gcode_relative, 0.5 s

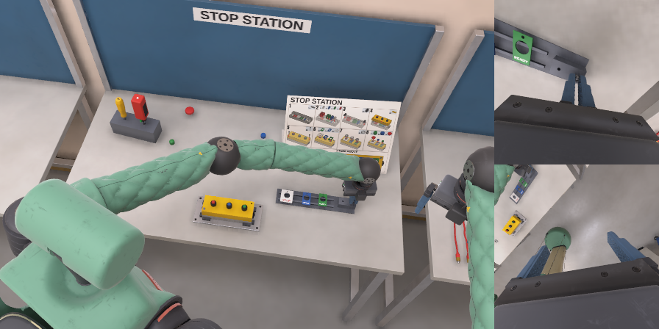R 604 -533 650, 0 0 -100, 0 -100 0, 110. L 896 -291 50, 0 0 -100, 61 -79 0, 8. Base. Camera 1 -429 1525, 45 31 -84, 59 -80 2

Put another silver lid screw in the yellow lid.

T2 G91 G1 X0.3 Y-0.1 Z31.7 A0.0 B0.0 C0.0 S0.0
